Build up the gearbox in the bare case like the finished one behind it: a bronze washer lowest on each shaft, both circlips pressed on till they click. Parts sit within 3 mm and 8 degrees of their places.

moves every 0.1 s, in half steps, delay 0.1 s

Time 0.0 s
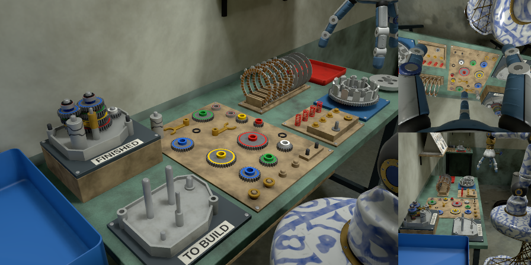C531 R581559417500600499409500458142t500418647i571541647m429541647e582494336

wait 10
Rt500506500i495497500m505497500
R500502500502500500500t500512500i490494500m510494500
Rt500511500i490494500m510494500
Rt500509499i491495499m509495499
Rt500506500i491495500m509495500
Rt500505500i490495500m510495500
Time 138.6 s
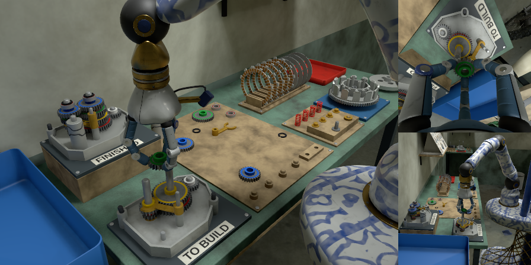C531 R478597378500600500459501409037t500474646i523514646m477513646e553506385

R483512488500494502500
R497504496
hold
hold
hold
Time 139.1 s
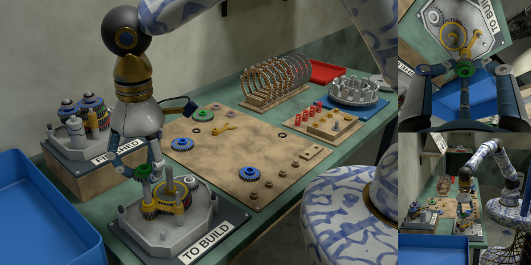C531 R473600375500600500464500407037t500474646i523514646m477513646e549509384

hold
R500506502
R500512502
R500516502t500514495i483489492
R500518500
R500530500
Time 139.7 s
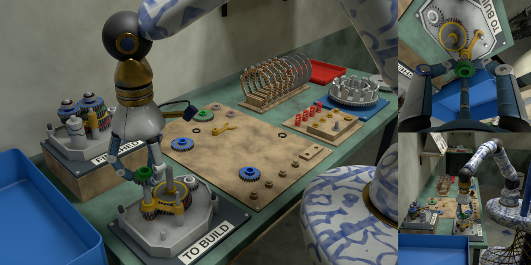C531 R473603375500600500464500407037t500474646i523514646m477513646e548509385

R502544500
R500552500
R500548500
R502532500
R502514500
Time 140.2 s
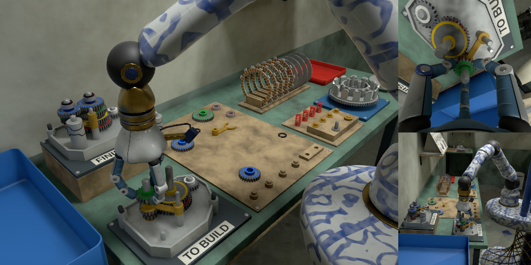C531 R473614375500600500464500407037t500474646i524514646m477513646e544513386

R500504500
hold
hold
Rt500510496i487492494m512492494
R500496500t500504499i496497499m504497499
Rt500499500i501500500m499500500
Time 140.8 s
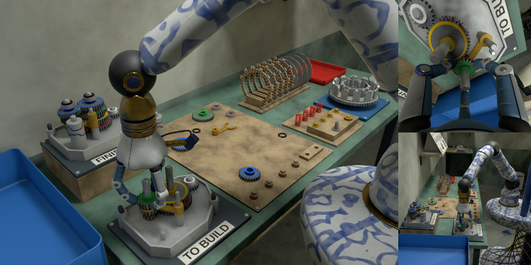C531 R473616375500600500464500407038t500473646i524514646m477513646e543513386

R500492500t500499500i501501500m499501500
R500474500t500498500i501501500m499501500
R502454500t500501500i499500500m501500500
R502438500t500496500i503502500m497502500
R501432506t500491500i508504500m492505500
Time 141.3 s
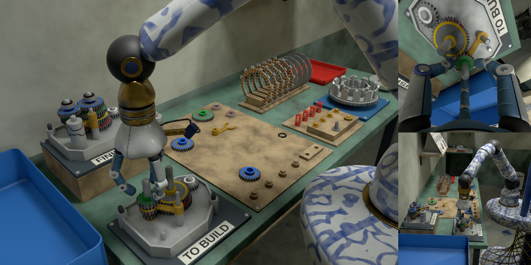C531 R473609375499600500464500407041t500472647i525515646m476514646e545511386

R507448525t500485500i513507500m487507500
R514470548t500485500i513507500m486508500
R518486577
R524498598
R527504606
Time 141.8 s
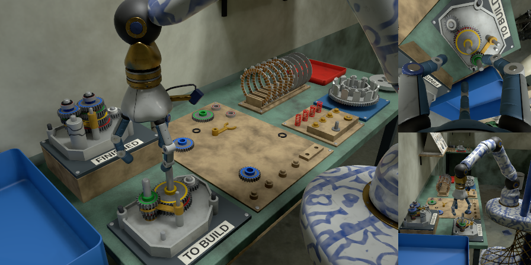C531 R476599388499600500464500407075t500454647i539523647m461523646e552507388

R527508606
R527512606
R527516606
R527516606
R527518604
